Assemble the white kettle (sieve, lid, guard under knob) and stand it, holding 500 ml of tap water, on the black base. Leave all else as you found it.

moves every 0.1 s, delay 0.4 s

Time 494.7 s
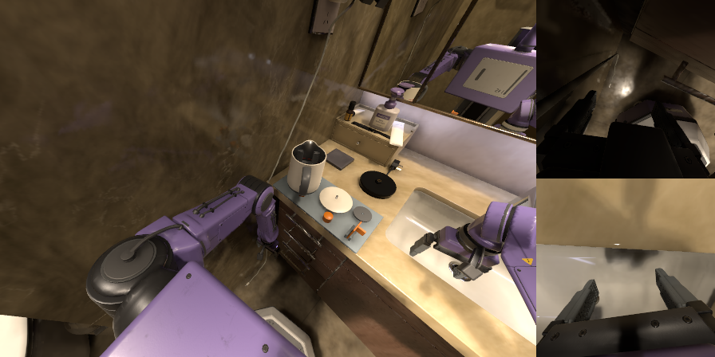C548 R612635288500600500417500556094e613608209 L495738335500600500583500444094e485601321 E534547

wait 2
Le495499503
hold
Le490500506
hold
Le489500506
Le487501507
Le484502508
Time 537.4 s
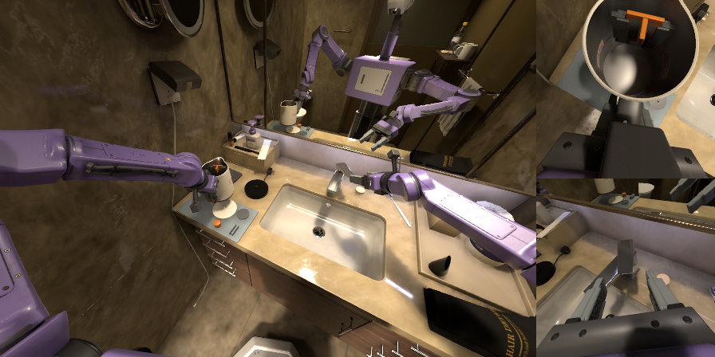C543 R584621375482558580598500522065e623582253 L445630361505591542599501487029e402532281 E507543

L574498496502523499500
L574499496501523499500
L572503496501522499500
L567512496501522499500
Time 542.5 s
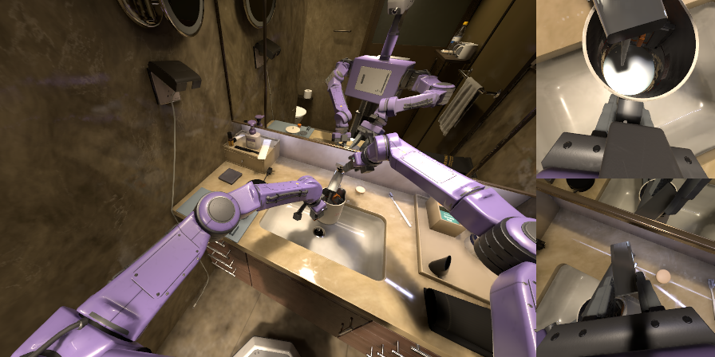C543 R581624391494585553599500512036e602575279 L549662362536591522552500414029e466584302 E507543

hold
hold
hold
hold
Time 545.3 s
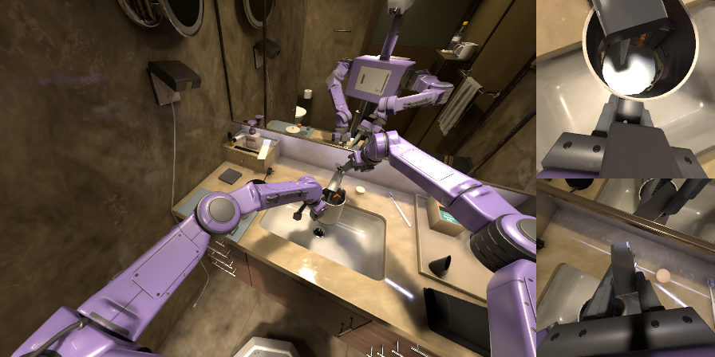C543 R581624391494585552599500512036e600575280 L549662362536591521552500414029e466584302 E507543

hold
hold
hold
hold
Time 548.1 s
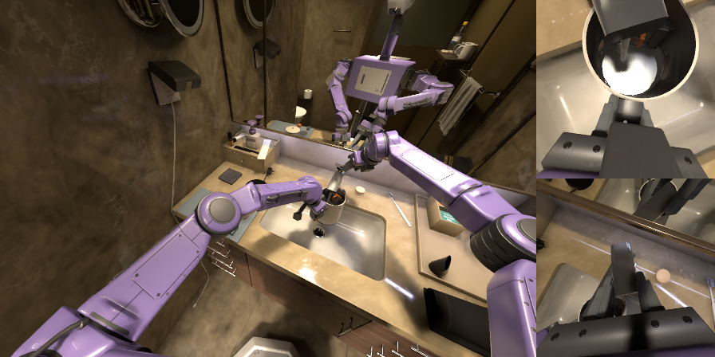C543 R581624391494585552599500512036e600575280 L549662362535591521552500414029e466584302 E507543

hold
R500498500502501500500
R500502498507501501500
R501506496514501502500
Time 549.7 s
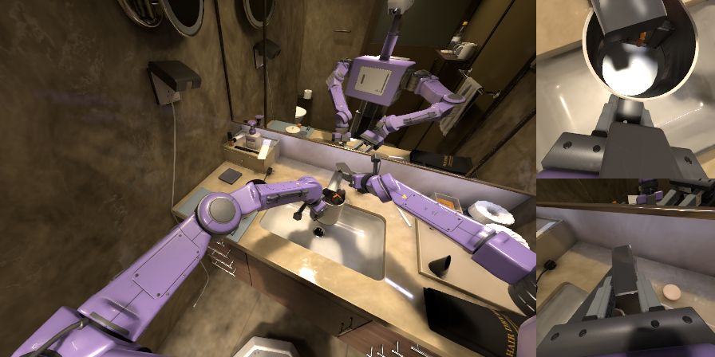C543 R581631389490550586599501511036e615588264 L549662362535591521552500414029e466584302 E507543

R500501499495500499500 L492497499
R500499499491500498529 L482497498
R500498499491500498500 L470497496
R500498499494500499500 L463497495
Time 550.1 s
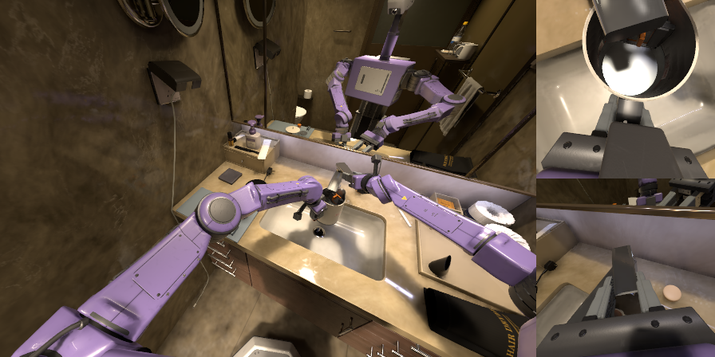C543 R581631389490550586599500511036e615588264 L549662362535591521552500414029e466584302 E507543

L459496494e459475513
R499498497 L458496493e459477510
R500494492 L459496493e460478507
R501490486 L459496493e463479505
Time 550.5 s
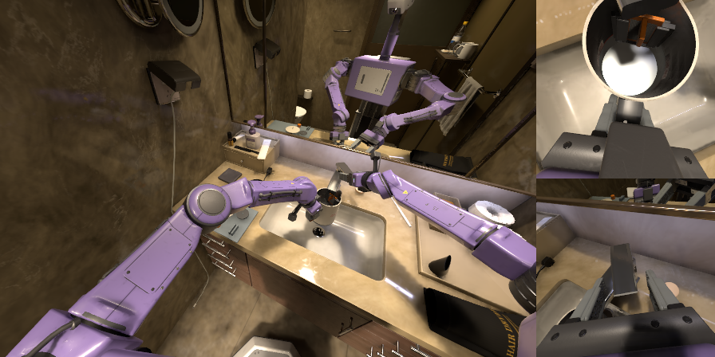C543 R581631389491556582599500511065e614586265 L542663361536591521552500414029e461580304 E507543

R502483478 L459493494501499498500e465480503
R503479471 L461488494502498498500e465479501
R503476467 L464477496502495498500e469473498
R503475465 L469465498502493498500
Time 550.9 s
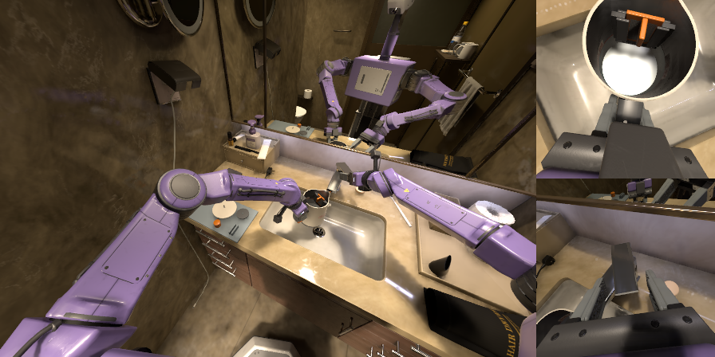C543 R581630388490557581599500512065e615585265 L529663359536591521552500414029e448573308 E507543

R503476465 L475455500501491498500
R503477467 L480449501501490498500
R503480472 L482446502501489498500
R502485478 L481447502502488498500
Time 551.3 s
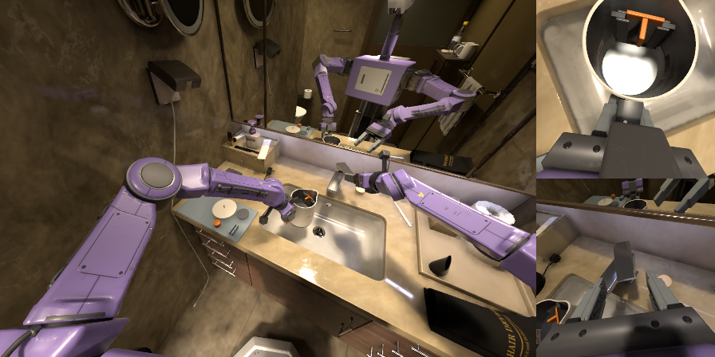C543 R583623379491557581599500511065e620582258 L516659357535591523554500416029e437566308 E507543

R501490486 L472451503502486498500e480466483
L462457504502483498500e476469481
L447469505501481498500e470473480
L436480505501479498500e468475478
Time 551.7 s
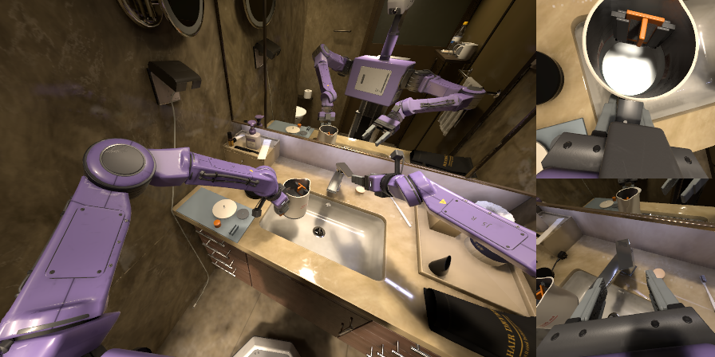C543 R584616369491557581599500511065e624580249 L509644358532591526564500423029e430553305 E507543

L429489505501478498500e467479478
L426494505502477499500e468482477
L425496504502477499500e469486477
L424496504502478499500e471488477
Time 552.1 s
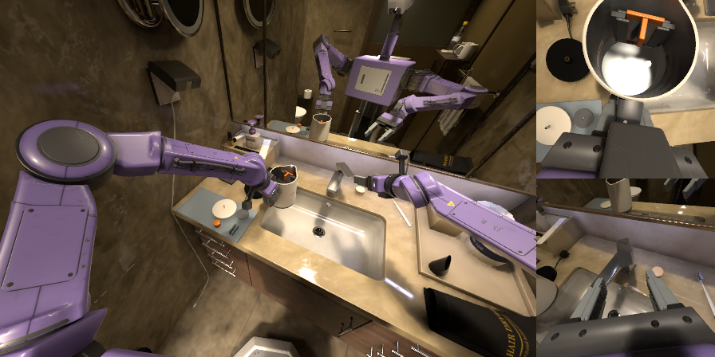C543 R584615366490557581599500512065e625579246 L496632359527591532577500437029e423542298 E507543

L424496504502478499500e472490477
L424496504502478499500e473492477
L424496504502478500500e475494478
L424496503502478500500e476496479
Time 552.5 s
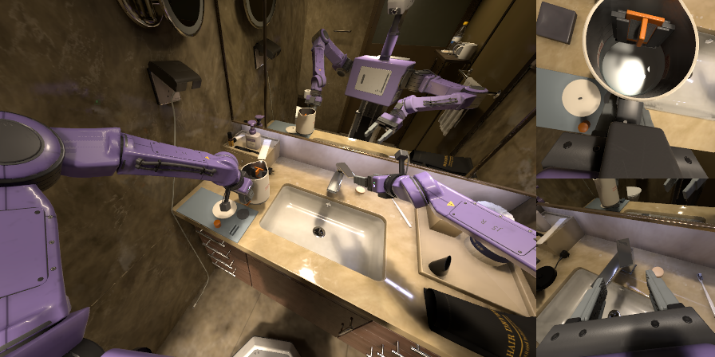C543 R584615366490557581599500512065e625579246 L472631360518591538591499459029e412536291 E507543

L424495503502478500500e478497480
L426497503503478500500e481499482
L437504503503481500500e487502489
L450513502503485501500e493505498
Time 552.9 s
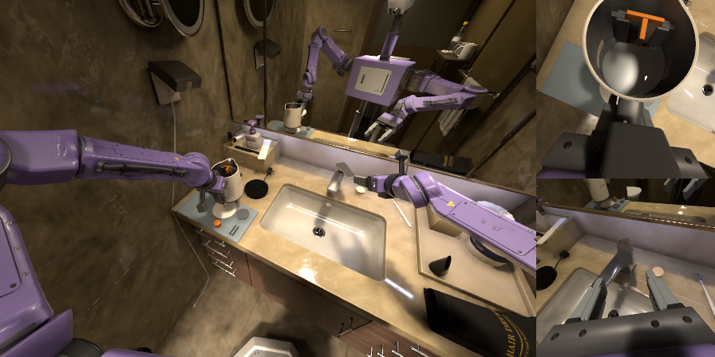C543 R584615366490557581599500512065e626579246 L447631361508591540599499483029e403533284 E507543

L469523502502491501500e501507508
L484530501e507508515
L494530500e511508517
L498525500e512507516
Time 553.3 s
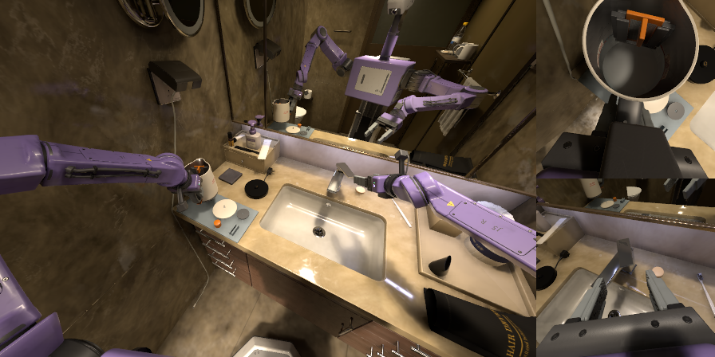C543 R584615367490557581599500512065e626579246 L424633362498591541600498507029e396533278 E507543

L499517500e511505513
L499511500e509504510
L500505500e507501506
L500502500502500500500e504501504
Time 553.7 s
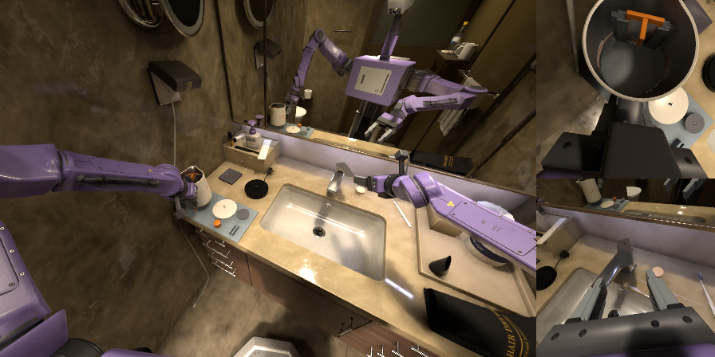C543 R584615366491557581599500512065e626579245 L419643362496591540599499513029e396536281 E507543

Le501502502
hold
L499500500
hold
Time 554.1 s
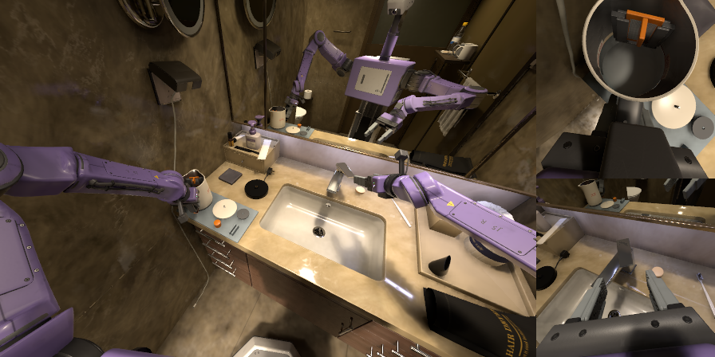C543 R584615367490557581599500512065e625579246 L418648363495591542599500513029e399538285 E507543

hold
hold
R500500501
hold
